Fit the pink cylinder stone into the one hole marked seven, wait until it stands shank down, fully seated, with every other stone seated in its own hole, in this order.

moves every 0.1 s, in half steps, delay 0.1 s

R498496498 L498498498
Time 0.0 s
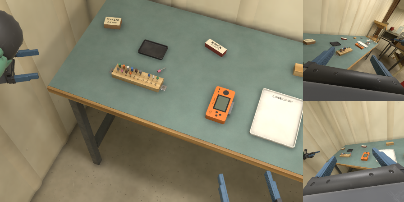C557 R549723335490507599599510510110e548784172 L395750445598507519520484403110e407651384

R494498503500500498500 L500498500
R489500510499498496460 L506500501500500502460
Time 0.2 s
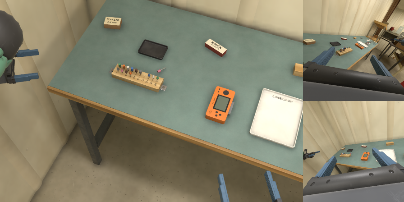C557 R549724335490507599599509510110e548784173 L395750445598507519520484403110e407651384

R474504530498496490460 L524502512500502510460
R458512555497494480460 L549506527501502518460
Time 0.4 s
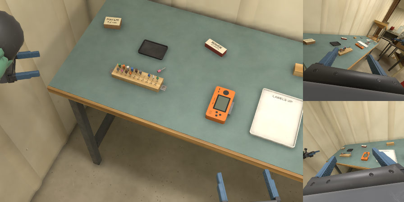C557 R547724338488508599599506511100e550784175 L398750447598510518520485403070e409651383

R444518573496492474460 L568510546499502522460
R436520583495492470460 L576516561500502524474
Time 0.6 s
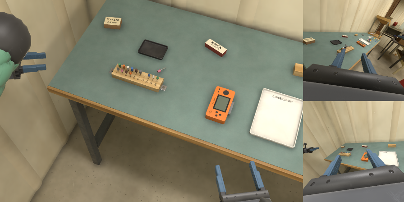C557 R540727348486512598599495514064e553785184 L407752453596520517520487403023e415651381

R432522587493492471460 L571516570500504526500
R429522590493490469469e525502613 L564516575500504528500e535528489
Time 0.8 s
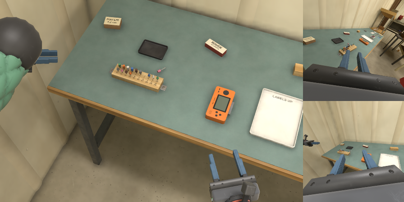C557 R535729356485514598598487517032e554787195 L413754459595527516519488403023e420653378

R429520590493490469500e523498614 L570520574500502528500
R428520588495490468500 L585526568500500526500
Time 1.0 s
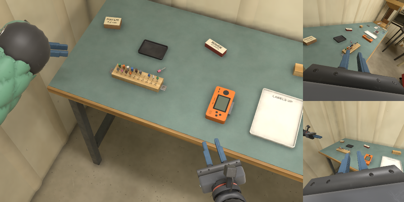C557 R526733368484519597594474521022e557787206 L423757469591539514519490402023e424656377

R432522587495490468500 L602534559500502526500
R431522590493490469500 L620538555500502528500
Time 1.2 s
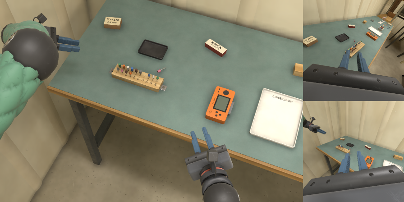C557 R521735375483522596591466524022e557787218 L432760474588546513519492402023e429660375

R431522590493490469500 L625544552500502528500e542564483
R431524591493488469500 L626544554500502528500e532570487
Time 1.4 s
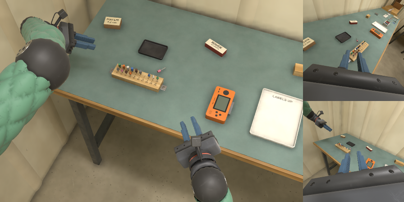C557 R513738387482527595584454529022e556787230 L449766481582557511518494402023e434665372

R431522590493490469500 L621542550500502528500e523574492
R429522592493490467500 L622540546500502528500
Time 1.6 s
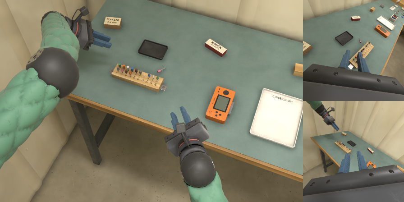C557 R506741397482531593577446533022e555786242 L462771487575565510517495402023e437672371

R432522587495490468500 L607536528502502528500
R432522587495490468500 L598536505502502528500
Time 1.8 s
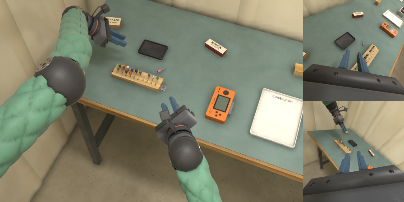C557 R501743405482534592571439536022e553785253 L471775489570571510517497401023e440678369

R439518578494490473500 L588532482502502526500
R451514562495492479500 L578530470501502522500
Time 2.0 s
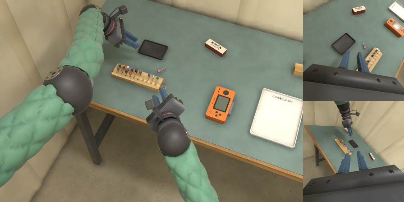C557 R493746415483539591561432541022e551783263 L483779487561578509516499401023e444683366

R466508542498496484500e489490546 L577528464500502516500e493508507
R483502519499498492500e490494530 L577530462e479496519
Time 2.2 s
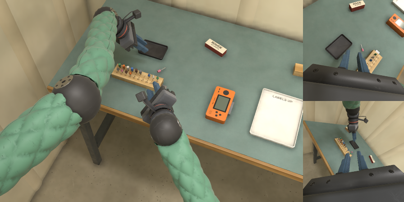C557 R491747419484540590558430541022e549782268 L490783484558581508515499401023e446683364

R490498503e496496513 L565524474502498502500e477514522
L558544471e488552514
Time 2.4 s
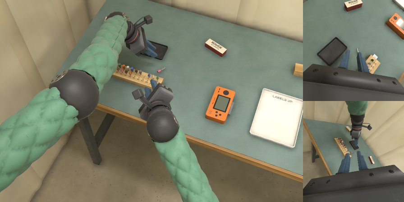C557 R490747419484540590557430542022e549781269 L499787481557582509516500401023e446680364

R498498500 L540542482500500500500e484564515
R500498500 L520540487e484570517
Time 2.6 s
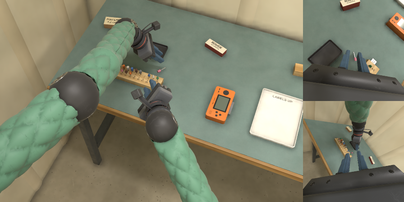C557 R490747419484540590557430542022e549781270 L502791479557582509516500401023e446684364

L505524495
L497510496
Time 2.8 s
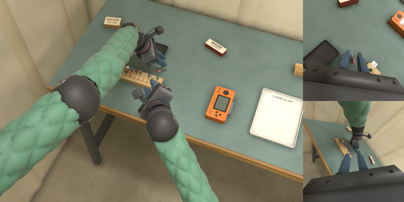C557 R490747420484541590557430542022e549782270 L503795479557582509515500401023e446687364

L495498497
hold
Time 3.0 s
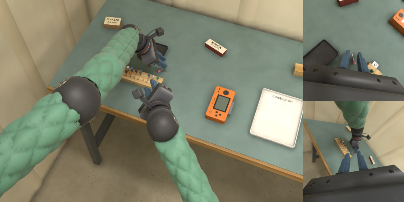C557 R490747419484540590557430542022e549782270 L503795479557582509516500401023e446687364

hold
hold
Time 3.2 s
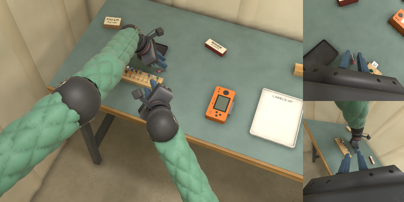C557 R490747419484540590557430542022e549782270 L503795479557582509516500401023e446687364

hold
hold
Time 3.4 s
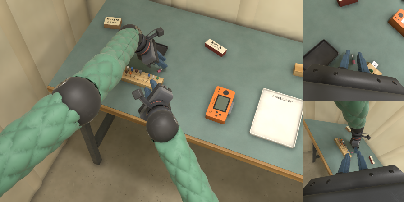C557 R490747419484540590557430542022e549782270 L503795479557582509516500401023e446687364

hold
R494494499
R491494497
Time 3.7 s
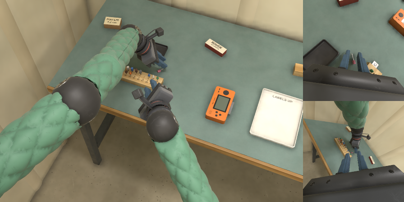C557 R490747419484540590557430542022e549782270 L503795479557582509516500401023e446687364

R493494497
hold
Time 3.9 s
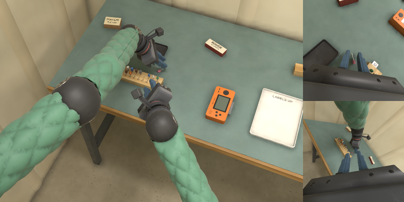C557 R490747419484540590557430542022e549782270 L503795479557582509516500401023e446687364

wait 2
L498498498
L499502496500502500500
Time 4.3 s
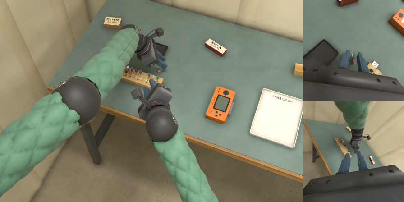C557 R490747419484540590557430542022e549782270 L503795479557582509516500401023e446687365

L499512496e484558515
L499520496500502500500e484566513
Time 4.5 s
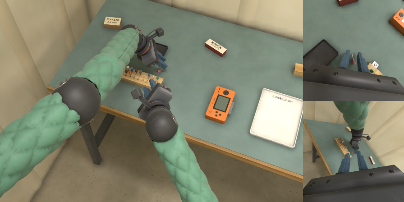C557 R490747419484540590557430542022e549782270 L503797479557582508515500401023e446689364

L499526496e481570511
L497524496e480564513
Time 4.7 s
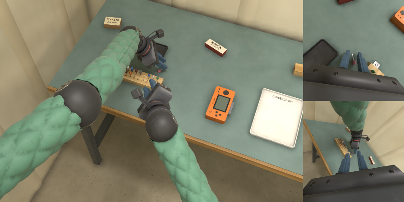C557 R490747419484540590557430542022e549781270 L504800479556582508514500401023e446693364

L498514498e478554514
L498506498
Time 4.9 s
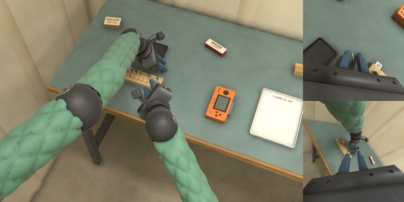C557 R490747419484540590557430542022e549781270 L504802478556582508514500401023e446695364

hold
hold
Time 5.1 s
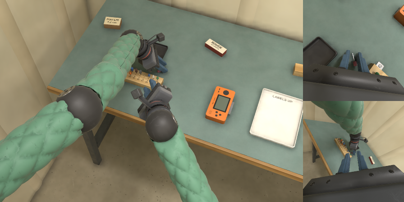C557 R490747419484540590557430542022e549781270 L504803479557582508514500401023e446696364

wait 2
L495498497500500500497
hold
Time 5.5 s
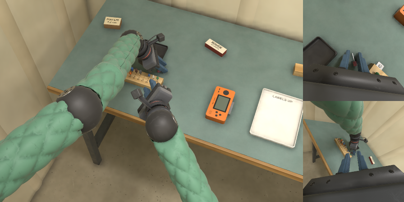C557 R490747419484540590557430542022e549781270 L504803478557582508514500401023e446696364

hold
L495496497500500500497
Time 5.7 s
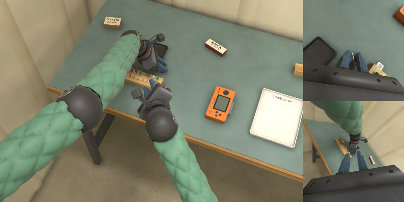C557 R490747419484540590557430542022e549781270 L504803478557582508514500401017e446696364

hold
L498496498500500500497
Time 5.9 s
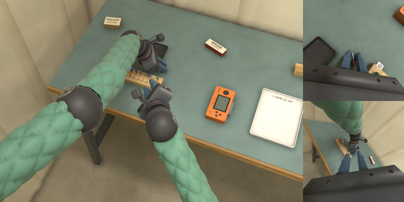C557 R490747419484540590557430542022e549781270 L504803478556582508514500401014e446696364

hold
L498496498500500498497
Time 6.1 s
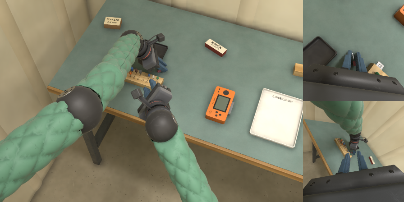C557 R490747419484540590557430542022e549781270 L504803479556582508514500401011e446696364

hold
L495496497500500500497
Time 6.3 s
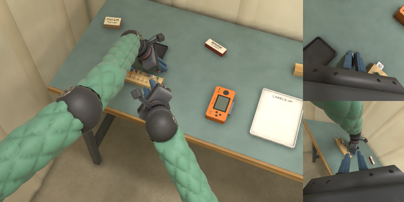C557 R490747419484540590557430542022e549781270 L504803479557582508514500401011e446696364

hold
L498496498502500500497
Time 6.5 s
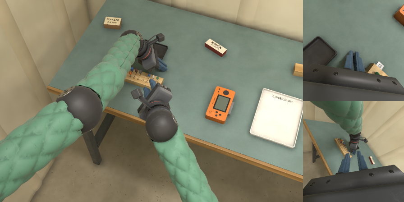C557 R490747419484540590557430542022e549781270 L504802479557582508514500401002e446696364

hold
hold
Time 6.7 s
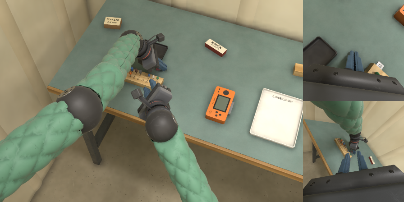C557 R490747419484540590557430542022e549781270 L504802478557582508514500401002e446696364

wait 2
L498490498
L498480498
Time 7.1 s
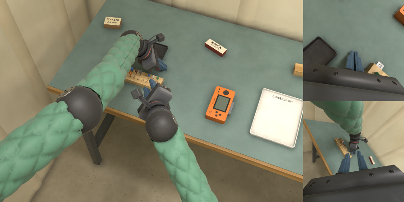C557 R490747419484540590557430542022e549781270 L504802479557582508514500401002e446696364

L496454499498498498500e484494515
L493432497496496499500e484470517
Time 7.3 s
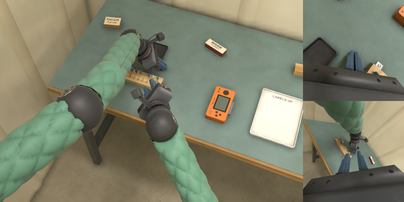C557 R490747419484541590557430542022e549781270 L504799479557582508515500401002e447692364

L486426500489486496500e482466515
L480438501483474493500e484480515
